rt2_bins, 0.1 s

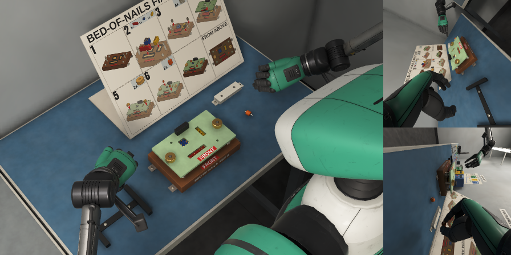R 447 -330 63, 76 1 -65, 9 99 12, 2, tips 15 33 125, 16 57 126, 7 44 66, -10 42 59, -21 41 53. L 462 164 140, 44 1 -90, -17 98 -7, 46, tips 15 -17 124, 24 -78 126, 6 -78 126, -10 -40 66, -22 -39 60. Camera -102 498 1156, 42 -43 -80, -73 -68 -1

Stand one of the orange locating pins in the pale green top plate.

0 129 136 133 136 135 119 254 128 128 128 128 128 128 128 128 128 128 128 128 128 128 128 128 128 128 128 128 128 132 128 128 128 128 128 128 128 128 128 128 128 128 128 128 128
